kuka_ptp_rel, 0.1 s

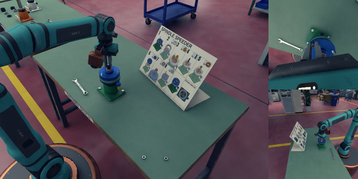R joints -18 -9 112 0 77 157, 533 156 154, 0 0 -100, 66 -75 0, 12. Camera 118 -678 789, 43 61 -66, 82 -58 -1

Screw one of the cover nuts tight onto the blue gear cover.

PTP_REL {A1 0.01, A2 0.01, A3 -0.10, A4 0.00, A5 0.13, A6 0.25}
GRIP(22.2)
